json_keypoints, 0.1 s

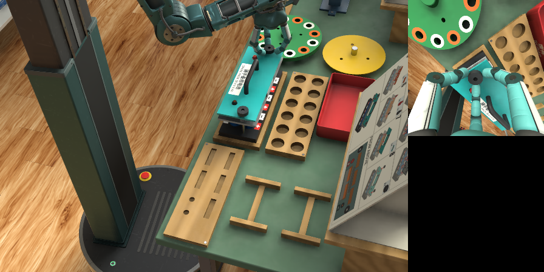R 395 212 121, 1 0 -100, 30 -95 1, 32, tips 0 -25 152, 20 12 152, -20 12 152. Base. Camera 563 -1014 1114, -21 64 -74, 97 22 -8
{"arm": {"points": [394.5, 212.1, 241.1, 387.4, 236.3, 121.0, 402.9, 187.1, 121.3], "thumb": [0.0, -25.4, 152.2], "index": [20.2, 11.7, 151.9], "middle": [-20.4, 11.8, 151.7]}, "base": [0.0, 0.0, 0.000]}

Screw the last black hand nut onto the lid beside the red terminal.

{"arm": {"points": [395.2, 212.5, 242.1, 381.9, 229.1, 122.0, 408.2, 194.3, 122.2], "thumb": [0.0, -20.9, 153.2], "index": [16.9, 9.5, 152.9], "middle": [-17.0, 9.5, 152.7]}, "base": [0.0, -0.1, 0.000]}
